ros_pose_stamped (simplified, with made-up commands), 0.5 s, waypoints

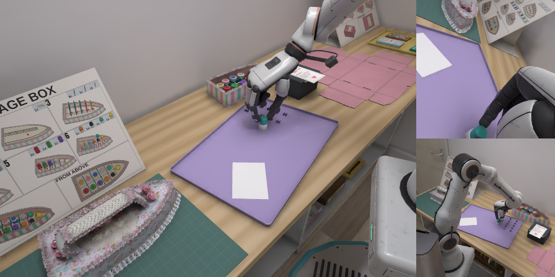R 502 -186 55, 3 2 -100, 78 63 4, 6, tips 21 47 176, 22 86 177, 9 62 104, -14 57 92, -30 56 83. Base. Camera 327 534 570, 36 -68 -64, -90 -42 -5
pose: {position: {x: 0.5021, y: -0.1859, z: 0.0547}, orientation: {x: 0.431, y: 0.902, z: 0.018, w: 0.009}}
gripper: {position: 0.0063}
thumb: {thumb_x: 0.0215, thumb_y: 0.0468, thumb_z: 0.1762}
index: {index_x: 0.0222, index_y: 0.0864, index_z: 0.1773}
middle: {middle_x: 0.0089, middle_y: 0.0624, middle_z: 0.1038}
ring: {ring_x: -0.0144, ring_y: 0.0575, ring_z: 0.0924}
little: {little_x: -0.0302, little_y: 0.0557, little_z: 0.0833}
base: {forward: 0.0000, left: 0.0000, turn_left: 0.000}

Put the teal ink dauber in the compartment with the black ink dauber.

pose: {position: {x: 0.5211, y: -0.2210, z: 0.0934}, orientation: {x: 0.437, y: 0.899, z: 0.018, w: 0.008}}
gripper: {position: 0.0000}
thumb: {thumb_x: 0.0224, thumb_y: 0.0545, thumb_z: 0.1737}
index: {index_x: 0.0232, index_y: 0.0791, index_z: 0.1751}
middle: {middle_x: 0.0091, middle_y: 0.0626, middle_z: 0.0951}
ring: {ring_x: -0.0143, ring_y: 0.0584, ring_z: 0.0844}
little: {little_x: -0.0294, little_y: 0.0577, little_z: 0.0765}
